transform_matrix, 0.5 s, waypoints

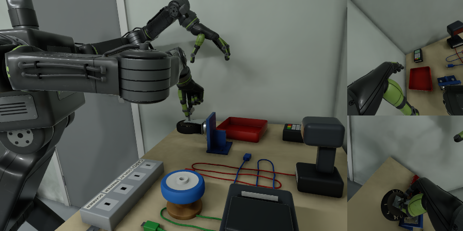R 477 90 134, 0 0 -100, 56 83 0, 4, tips 15 32 124, 16 59 126, 7 44 68, -10 40 60, -21 40 55. L 580 163 313, 0 -1 -100, -99 15 0, 96, tips 15 19 119, 21 -113 120, 4 -113 122, -13 -114 118, -28 -111 98. Base. Camera 375 -684 351, 6 96 -28, 99 -8 -8
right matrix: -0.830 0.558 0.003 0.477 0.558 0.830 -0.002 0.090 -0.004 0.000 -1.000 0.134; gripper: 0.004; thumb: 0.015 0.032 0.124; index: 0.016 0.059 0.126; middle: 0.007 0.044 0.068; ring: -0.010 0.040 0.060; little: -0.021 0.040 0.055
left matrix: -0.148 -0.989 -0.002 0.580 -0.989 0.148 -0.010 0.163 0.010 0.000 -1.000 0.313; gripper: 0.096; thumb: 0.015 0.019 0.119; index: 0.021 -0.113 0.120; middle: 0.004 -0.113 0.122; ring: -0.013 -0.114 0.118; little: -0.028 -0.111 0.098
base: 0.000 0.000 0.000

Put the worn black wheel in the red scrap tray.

right matrix: -0.819 0.574 0.003 0.482 0.574 0.819 -0.003 0.083 -0.004 -0.001 -1.000 0.200; gripper: 0.000; thumb: 0.016 0.046 0.120; index: 0.018 0.044 0.121; middle: 0.007 0.044 0.064; ring: -0.010 0.041 0.057; little: -0.021 0.041 0.052
left matrix: -0.148 -0.989 -0.002 0.580 -0.989 0.148 -0.009 0.164 0.009 0.001 -1.000 0.313; index: 0.021 -0.112 0.121; little: -0.028 -0.111 0.097
